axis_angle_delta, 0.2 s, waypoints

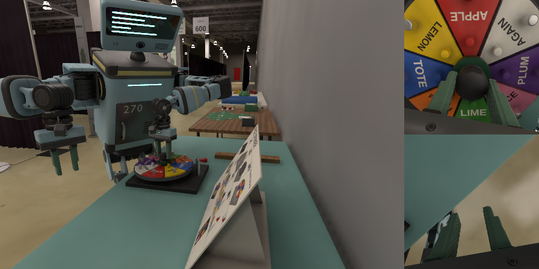R 419 -393 169, 1 0 -100, 13 -99 0, 32. L 345 -31 100, 0 0 -100, -93 -37 0, 40. Base. Camera 1121 -467 433, -74 62 -27, 64 77 0

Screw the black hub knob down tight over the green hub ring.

right position: 0.0 0.0 -0.1; rotation: 0.15 0.97 0.17 0.1
left position: 0.0 0.0 -0.1; rotation: 0.00 0.00 -1.00 16.4; gripper: 5.2
base: 0.0 0.0 0.0
